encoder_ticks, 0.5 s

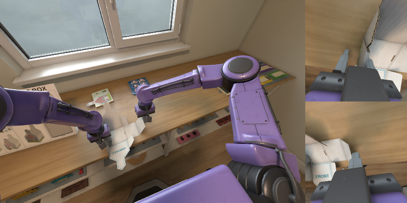R joints 113 31 55 106 -53 -71 79, 466 -97 65, -1 7 -100, 8 -99 -7, 0. L joints 137 -10 13 112 2 -28 32, 438 140 14, 0 1 -100, 8 -100 -1, 41. Torso joints 669. Base. Head -19 49. Camera 121 -27 623, 62 -21 -75, -33 -95 0
3336,2400,2674,3250,1446,1237,2947,0,3611,1939,2193,3328,2069,1731,2414,41,669,0,0,2048,1832,2604

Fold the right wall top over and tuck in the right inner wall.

3154,2586,2810,3261,1525,1449,2627,36,3602,1930,2190,3320,2069,1728,2418,42,667,0,0,2048,1832,2604
